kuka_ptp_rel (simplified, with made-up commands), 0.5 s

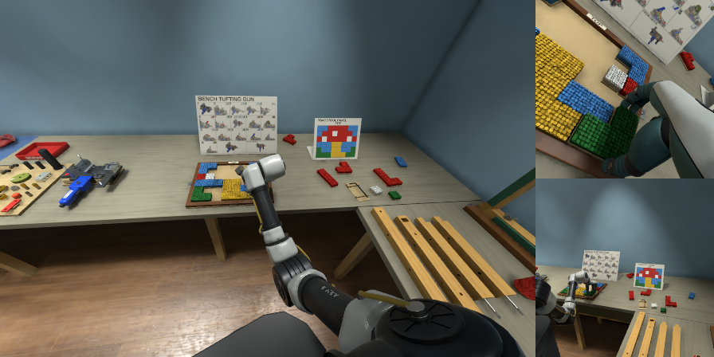R joints 34 1 93 -11 -85 18, 596 -274 50, 0 0 -100, 94 -35 0, 74, tips 15 1 124, 24 90 125, 6 90 125, -10 43 56, -22 42 51. Torso joints 258. Base. Head -26 38. Camera 124 -40 600, 64 -34 -69, -43 -90 5

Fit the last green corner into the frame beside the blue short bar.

PTP_REL {A1 -0.75, A2 -0.01, A3 -1.38, A4 -0.05, A5 2.08, A6 0.42}
GRIP(58.8)
